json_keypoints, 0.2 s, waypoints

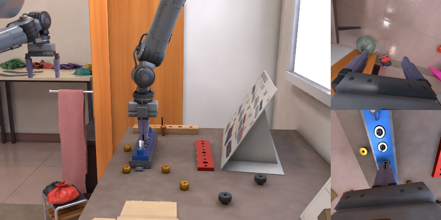R 192 -469 74, 0 0 -100, -11 -99 0, 5. L 457 -76 249, 0 0 -100, 0 100 0, 94. Base. Camera -973 -479 466, 97 -5 -25, -5 -100 0
{"right": {"points": [191.6, -469.3, 194.2, 193.5, -456.6, 74.3, 190.8, -481.0, 74.2]}, "left": {"points": [457.1, -75.5, 368.8, 457.1, -18.5, 248.8, 457.1, -132.5, 248.8]}, "base": [0.0, 0.0, 0.000]}

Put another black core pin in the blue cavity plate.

{"right": {"points": [191.6, -469.3, 192.5, 193.4, -458.9, 72.5, 191.1, -478.8, 72.5]}, "left": {"points": [456.8, -75.6, 369.0, 456.8, -18.6, 248.9, 456.8, -132.6, 249.0]}, "base": [-0.1, 0.0, 0.000]}
